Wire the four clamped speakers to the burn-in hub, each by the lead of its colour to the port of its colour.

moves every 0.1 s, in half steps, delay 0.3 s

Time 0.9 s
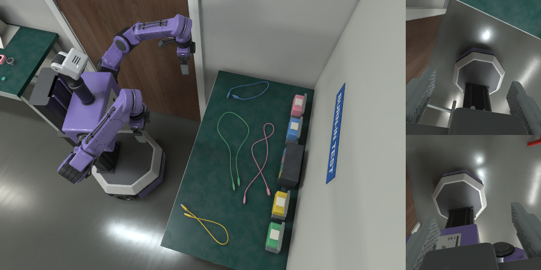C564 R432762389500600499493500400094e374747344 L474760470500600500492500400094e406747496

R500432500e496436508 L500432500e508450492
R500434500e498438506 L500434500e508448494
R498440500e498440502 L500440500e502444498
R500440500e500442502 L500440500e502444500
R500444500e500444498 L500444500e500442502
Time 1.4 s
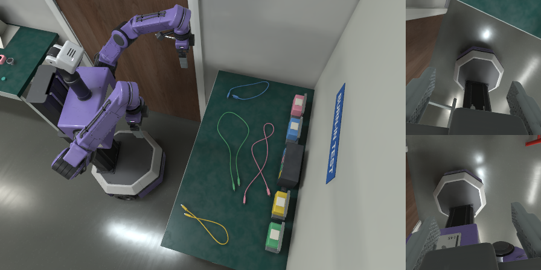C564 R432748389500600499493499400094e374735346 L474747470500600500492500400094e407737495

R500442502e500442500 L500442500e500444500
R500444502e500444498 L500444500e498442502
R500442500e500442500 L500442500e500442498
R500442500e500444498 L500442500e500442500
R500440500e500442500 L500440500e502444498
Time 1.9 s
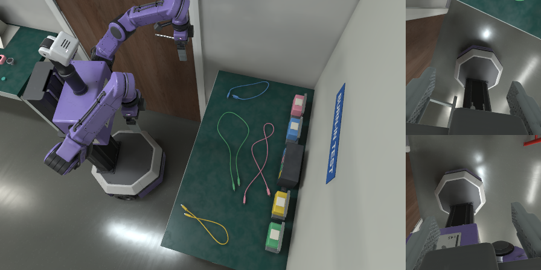C564 R432738389500600499493499400094e374723346 L474737470500600500492500400094e408726495

R500442500e500442500 L500442500e500442500
R500444500e500442498 L500444500e500442502
R498442500e498442500 L500442500e500442500
R498442500e500442498 L500442500e500442502
R498440500e500442500 L500440502e500442500
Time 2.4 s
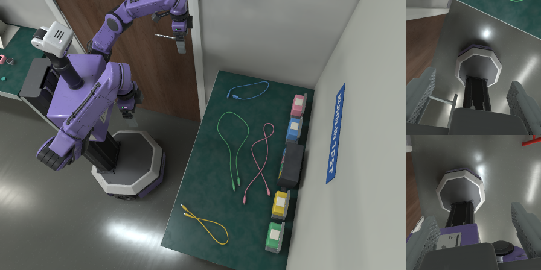C564 R433727389500600500493500400094e374712346 L474725470500600500492500400094e408714495

R500444500e502444498 L500444500e498440502
R500444500e500442498 L500442500e498442500
R500444500e500442498 L500442500e498440500
R500440500e500440502 L500440500e502442498
R500440500e500442500 L500442500e500442500
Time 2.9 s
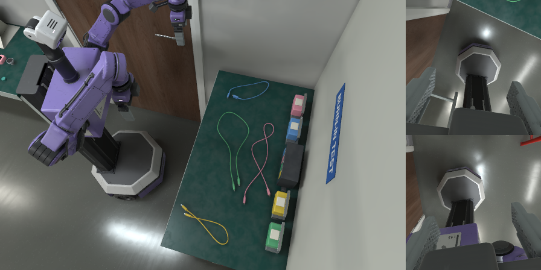C564 R432715389500600499493499400094e374701345 L474714470500600500492500400094e408703495

R500440500e500442500 L500442500e500442500
R500442500e500442500 L500440500e500442500
R500442500e500442500 L500440500e500442500
R500442500e500442500 L500442500e500442500
R500444500e500444498 L500444500e498440502
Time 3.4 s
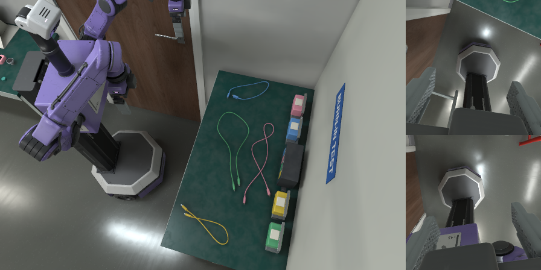C564 R432704389500600499493499400094e374690346 L474703470500600500492500400094e407692495

R500448500e504446494 L500450500e492436506
R500458502e504452490 L500456502e488436511
R500468502e504464492 L500468500e490450508
R500480500e502478494 L500478502e494468504
L500490500e498486500
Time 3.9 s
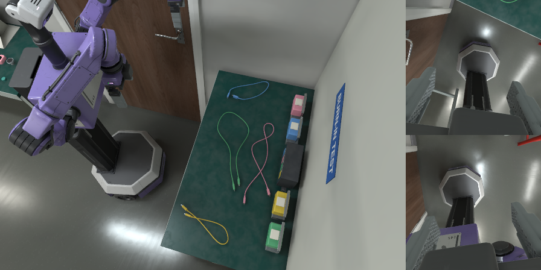C564 R432693389500600499493499400094e374679345 L474692470500600500492500400094e407680496

Le500496500
R500498500
hold
hold
hold
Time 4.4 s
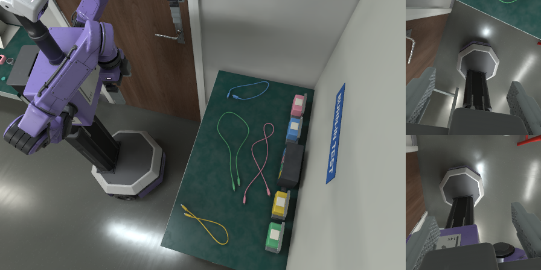C564 R433690389500600499493500400094e374676344 L474689470500600500492500400094e406676496

B505500494
B514500485
B525499472
B534499461
R512504493 L512504491 B543498452
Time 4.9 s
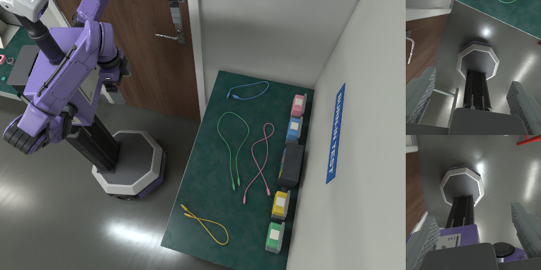C564 R432690388501600499491499400094e375676343 L475688468501600500491500400094e409676495

B552497444
R502500496 B559497435
B564496429
R500500494 B568495424
L502500494 B571495420
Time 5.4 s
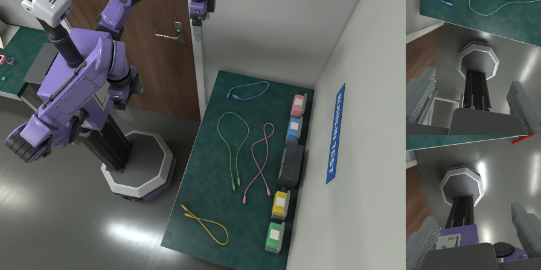C564 R444690369500600499473499404094e379676335 L501688440500600500473500404094e440676478

B573495420
L500500494 B573494420
R498500498 B571494421
B567495426
B562496433
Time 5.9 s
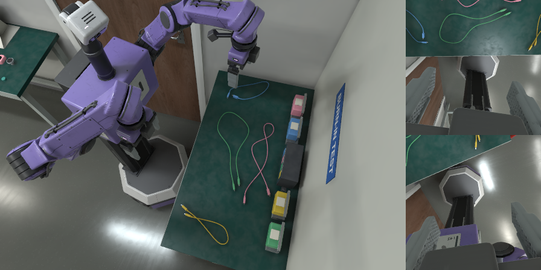C564 R455690335500600499447499415094e382676322 L529689387500600500447500415094e481676442

B557496438
B550497446
B541497455
R498498504 L498498506 B531498467
B521499477
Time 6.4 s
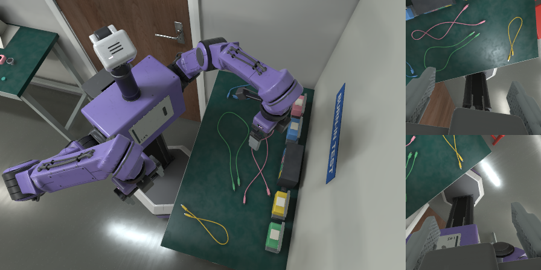C564 R455690305500600500428500430094e382676310 L540689337500600500428500430094e506676402

B511499490
R501496512 L499496512
hold
hold
hold
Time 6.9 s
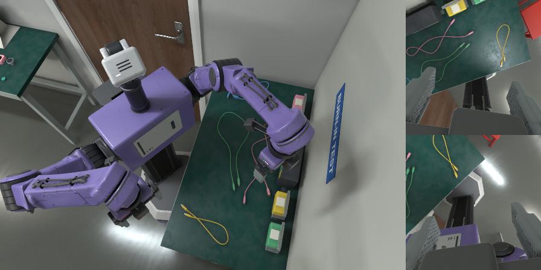C564 R455690296500600499424500435094e382676306 L541689323500600500424500435094e513676390

R500502494
hold
hold
hold
hold
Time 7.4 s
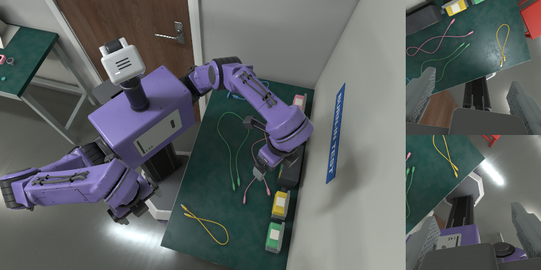C564 R454690296500600499424500436094e382676306 L541689322500600500423500436094e513676390

hold
hold
L500504498500500502460 B500500500
L500518498500504506460
L500538498499508516460
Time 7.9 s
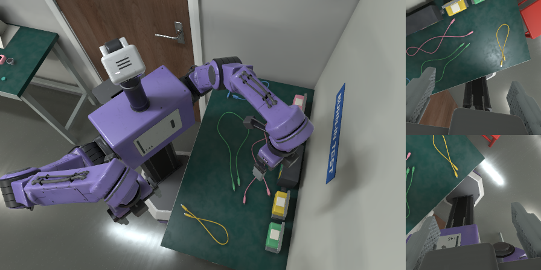C564 R454690296500600499424499436094e381676306 L541689323500600500423500436094e513676390

L500578496495516530467
L500614492490522545500
L498646492482528551500
L498664494472530553500
L496672498462528548500
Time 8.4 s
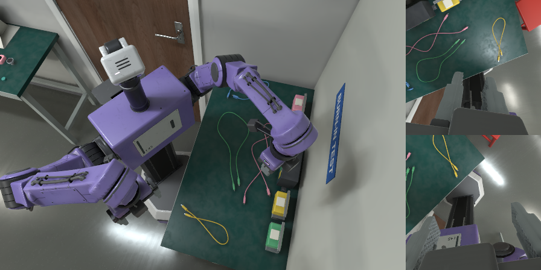C564 R454690296500600499423500436094e381676306 L540698322487599499420489441028e517675394

L494676504454526540500
L492676510447524530500
L491676514443520521500
L491676518440518511500
L491676520438514503500e584576590
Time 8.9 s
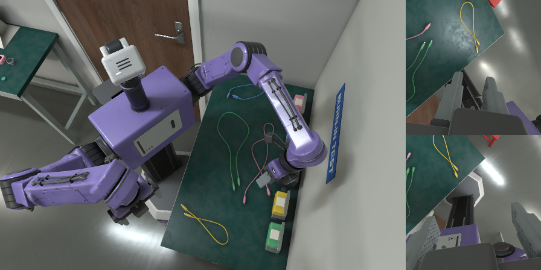C564 R454690296500600499424500436094e381676306 L540731321456588482420452464028e533679409

L491676522440512495500e580588584
L491676524441510487500
L491674526447508478500
L491674528451506472500
L491674530458504464500
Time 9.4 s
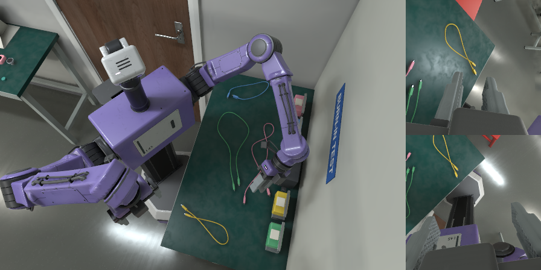C564 R454690296500600499424500436094e381676306 L538769325451573452418443497028e549693426

L492676532464504460500
L492676532472502451500
L492674534478502449500
L494670532485500445500
L494658532491500446500
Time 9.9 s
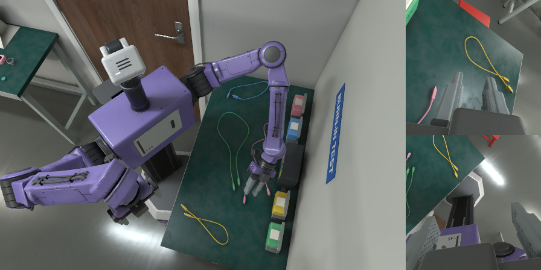C564 R454690296500600499423500436094e382676306 L537800330464568436408463512028e558712433

L495630526496498454500
L495596520498498466500
L499558512499498478500
hold
hold
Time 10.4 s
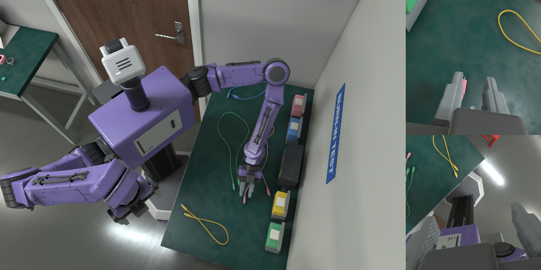C564 R454690296500600499423499436094e382676306 L535828336487572431401495514028e561723422

hold
hold
hold
L502510496500502500500
L504522490
L505540488500504500500
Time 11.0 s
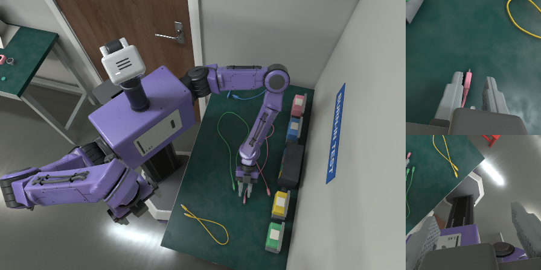C564 R454690296500600499424499436094e382676306 L535832337491572431401500513028e561724419

L505550486
L504546490
L502536494
hold
hold
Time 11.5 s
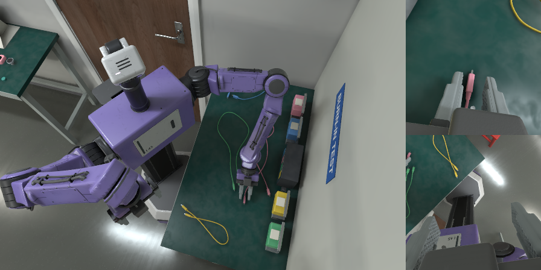C564 R454690296500600499423499436094e382676306 L536839334490572432401500515028e562731417

hold
hold
hold
L500500502500500500472
hold
hold
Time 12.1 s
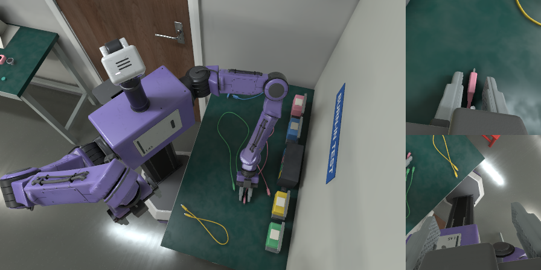C564 R454690296500600499423499436094e382676306 L536841334490572431401500515028e562733417

L500500500
L500498500
L500494500
L506482508500498496500
L517470525498494490500
L536458552495484480500
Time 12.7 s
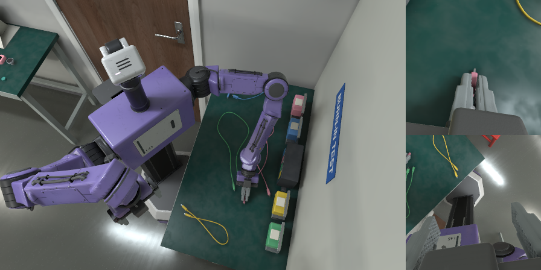C564 R454690296500600499423499436094e382676306 L536841334490572431401500515007e562733417

L560454585491474468500e499456566
L577456613488466459500e498464590
L590460632488460451500e495482610
L595464642489456446500e489500613
L595468646491454444500e485510611
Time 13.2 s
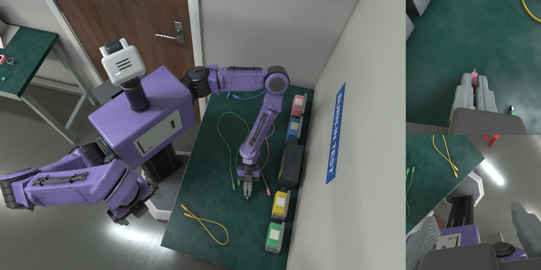C564 R454690296500600499424500436094e382676306 L542835343503570429401511507007e562725425

L593472650497450442500e483516601
L591476654503448442500e482522583
L587480658511446441500e483528565
L586486660517444441500e483540561
L582490662525440443500e483546561
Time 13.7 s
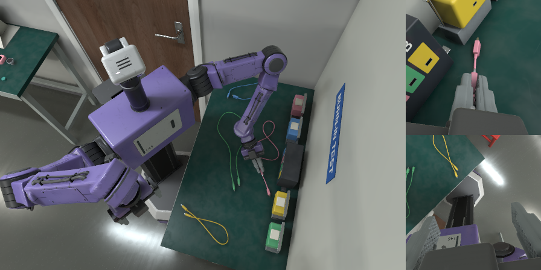C564 R454690296500600499424499436094e381676306 L560828370547557433413545478007e559726446

L578492667534436446500e479556563
L572492671542434450500e473556561
Re502500504 L568492673548430456500e476552547
L564490673554428459500e489540519
L562486675558426465500
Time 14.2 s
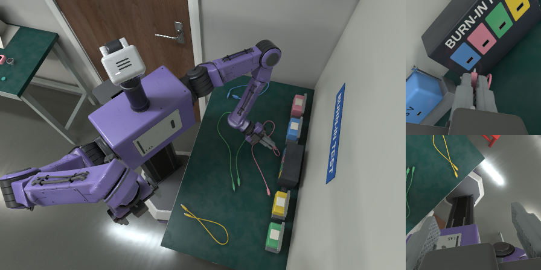C564 R454690296500600499424500436094e382676306 L576826400585539465448576460007e555734457

L558484673561426469500
L554480666561428473500
L545480642555436475500e529512427
L533482611543448480500e527508427
L521488573529466487500e519510441
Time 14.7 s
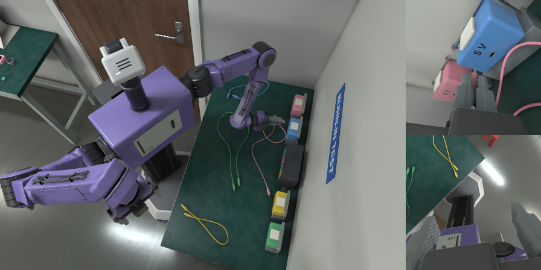C564 R454690296500600499423499436094e382676307 L588824434596519519486596477007e556739456

Le510506465
L505496516
L502498506502496498500
hold
hold
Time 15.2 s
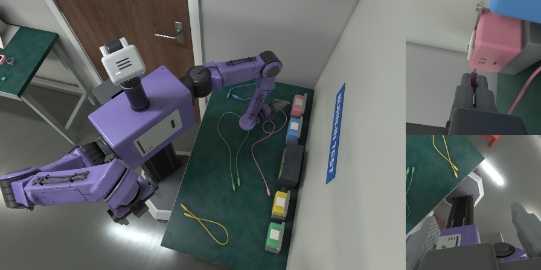C564 R454690296500600499424499436094e381676306 L593821452588501548499600499007e559740446

hold
L506514502e503508486
L510530504e505522474
L518544505
L524550505
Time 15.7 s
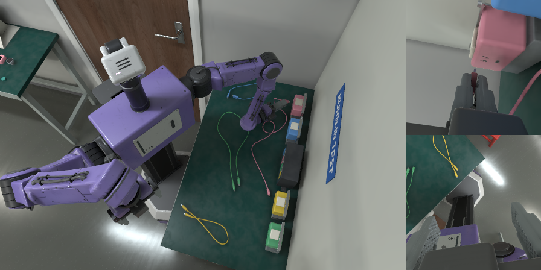C564 R454690296500600499423499436094e381676306 L594821452587500549500600500007e559741446

L526540503500500502500
L526524499
L520510497
L516502495
L516500491500504500500
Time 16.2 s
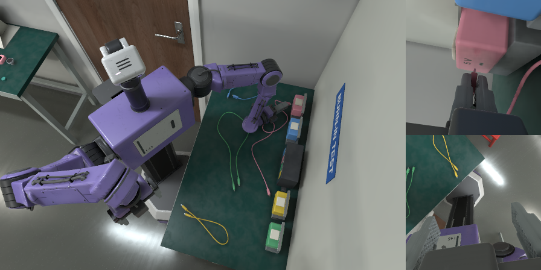C564 R454690296500600499423499436094e381676306 L598829453587500549500600500007e559747442

L521500487500506500500
L533500484500508500500
L543500484500510500500
L543500486
hold
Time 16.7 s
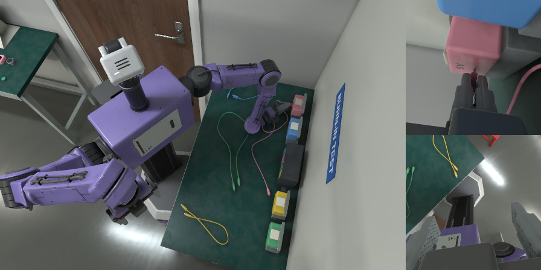C564 R454690296500600499424500436094e382676306 L599829453587500549499600500007e559747442

L537500488500510498500
R512502497
hold
hold
L528500491500508498500
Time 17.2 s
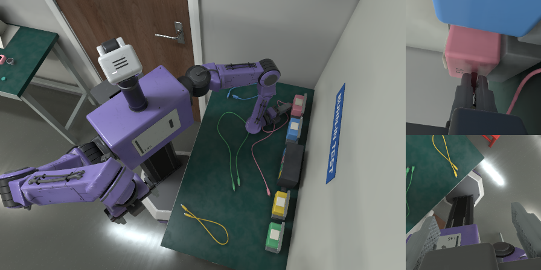C564 R453690297500600499424500435094e382676306 L600829452587501549499600500007e559747442

L518500493500506498500
L508500498500504498500
R512502495 L500500500500502498500e498500506
L498500500
hold
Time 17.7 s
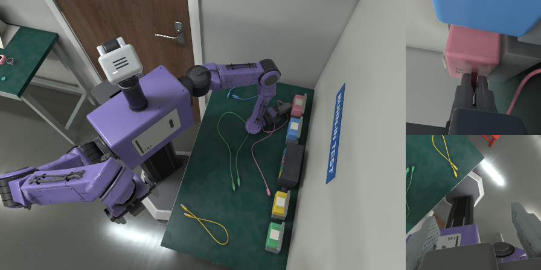C564 R453690297500600499423500436094e381676306 L600829452587501549499600500007e560747441

hold
R500500500 L498500500500500500500
hold
R502500500
L498500500500500500521
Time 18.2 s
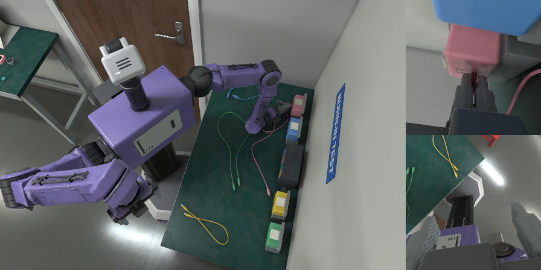C564 R454690296500600499423499436094e381676306 L600829452588500548500600500007e559747442

hold
hold
L500498500
R498500500 L502498498
L502500496
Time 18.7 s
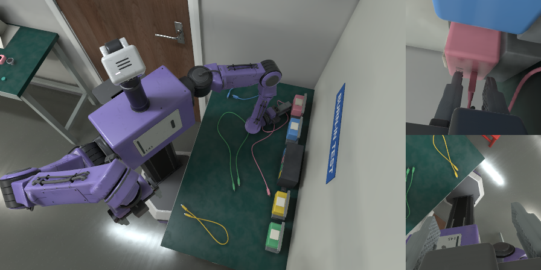C564 R454690296500600499423499436094e382676306 L600829452587500548500600500028e559747442

L498500494
L484498491
L469492487
L455474482
L447454474498502502500e512456465
L448438460490508506500e514428465
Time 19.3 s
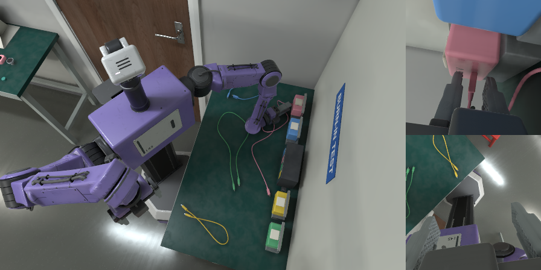C564 R454690296500600499424499436094e381676306 L599829451587500549500600500028e560747441

Re500500502 L453436442479518515500e509412482
L458458412463530524500e499416516
L456488380448542534500e488432551
L453510354440552541500e483446567
L448518338436558545500e479456569
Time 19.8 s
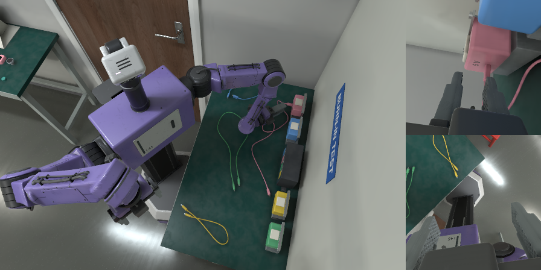C564 R454690296500600499424499436094e381676306 L590820444590507543495600494028e561735437

L444516328438558549500e480454553
L442512325444558551500e482456539
L440510323450556554500e485452525
L442508323455554558500e485458519
L444512324459550562500e489468515
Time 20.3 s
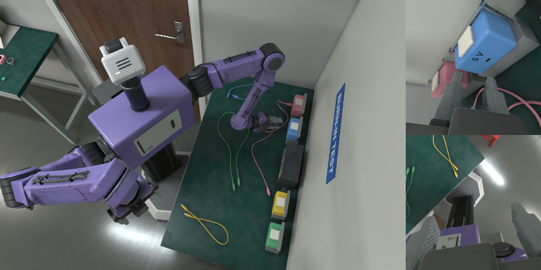C564 R454690296500600499424499436094e381676306 L581821416591542502461585465028e558725448

L448516326463548564500e493488514
L454522326465546566500e500510506
L460528326467544568500e510528490
L464534329467542570500
L471536341471538565500
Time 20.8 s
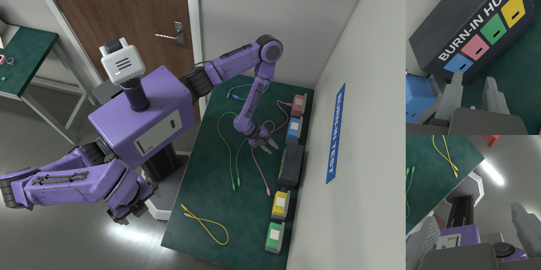C564 R454690296500600499424499436094e381676306 L571824382563567459422551464028e556721451

L476530371475532555500
L482524405482524543500
L487514445
hold
L498502490
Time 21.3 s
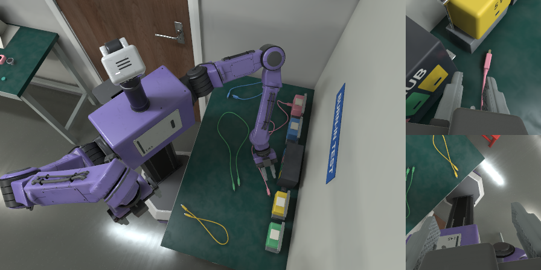C564 R454690296500600499423499436094e381676306 L565830352520573435402509481028e560728443

hold
hold
hold
L504512490500494500496
L503526482500486500500
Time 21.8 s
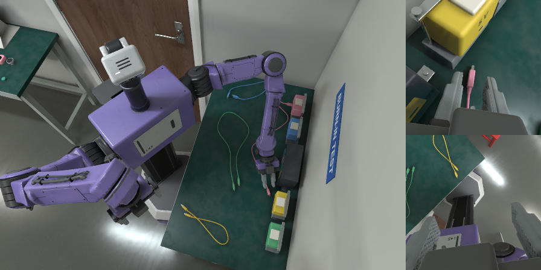C564 R454690296500600499424499436094e381676306 L564832347511572432401500485028e560730441

L503542476500484502500
L503550478500484502500
L501546484
L502536494500494500500
L500522498
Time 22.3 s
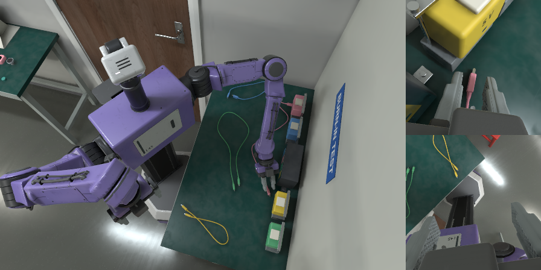C564 R454690296500600499423499436094e381676306 L565837343515573433402500478028e561735436

hold
hold
hold
hold
hold
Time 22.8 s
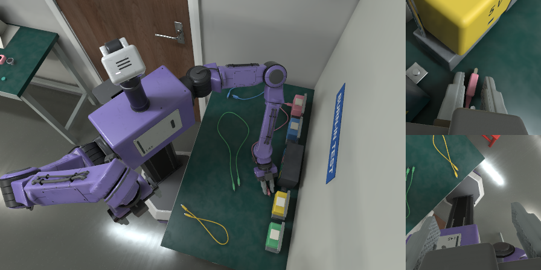C564 R454690296500600499424499436094e381676306 L565842343517573433403500476024e562738434

hold
L500500502500500500476
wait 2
L500500500
L500496500
L500490500
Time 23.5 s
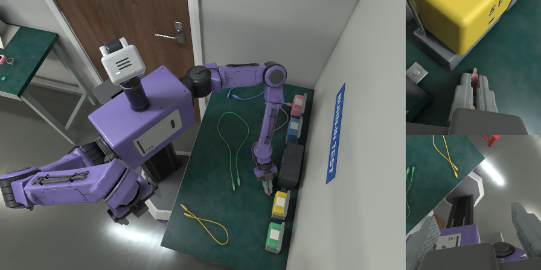C564 R454690296500600499423499436094e381676306 L565842343517572433403500476008e562738434

L496472504492494504500
L490446510481486513500
L483422521467474524500
L479404531452462534500
L482400541442452541500
L490408547438446543500
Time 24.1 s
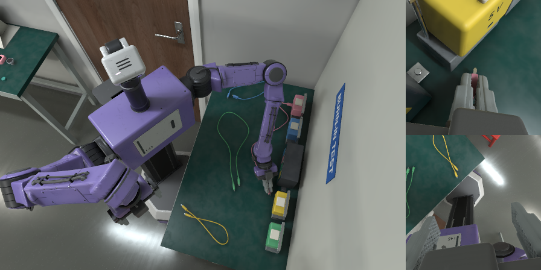C564 R454690296500600499423500436094e381676306 L564837343517570430404495472008e560738442

L502420550436440547500
L513432553432436551500
L521446561425436556500
L529460571417438560500
L536478582415446562500
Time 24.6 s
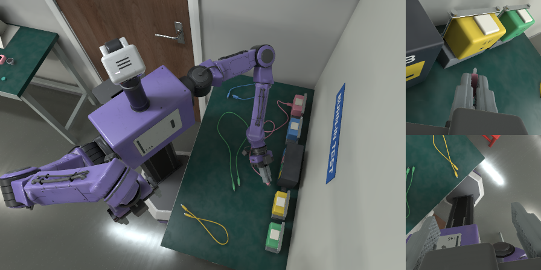C564 R454690296500600499424499436094e381676306 L562820352528547416424457451008e551742464

L538494594415460564500
L539510600421476564500
L539522606429490561500
L533528599442500555500
L524526581458506542500
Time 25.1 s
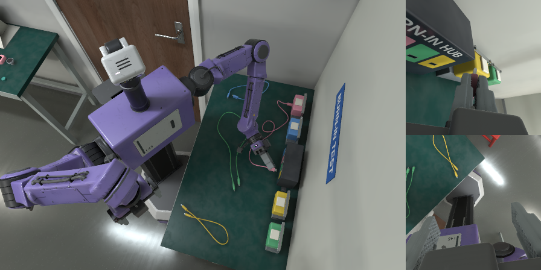C564 R454690296500600499423499436094e381676306 L568814366548516414469411466008e548742468

L515520553473508527500
L507512530
L503506512494502506500
hold
hold
